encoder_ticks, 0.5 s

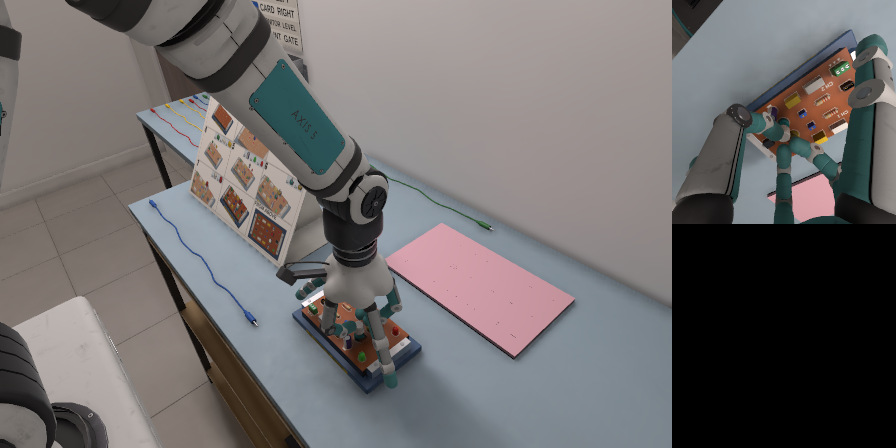R joints -3 21 127 1 33 3, 470 23 864, 0 1 -100, 100 -1 0, 13, tips 0 -15 132, 106 -35 135, 8 11 133, -9 12 132, -107 -34 135. Torso joints 653. Base. Camera 195 -317 1403, 47 64 -61, 77 -63 -7
2015,2282,3493,2056,2418,2082,13,0,-15,132,106,-35,135,8,11,133,-9,12,132,-107,-34,135,653,0,0,2048

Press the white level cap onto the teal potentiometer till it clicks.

2015,2279,3493,2056,2420,2082,19,0,-18,132,112,-37,130,10,14,133,-10,14,132,-112,-36,130,653,0,0,2048
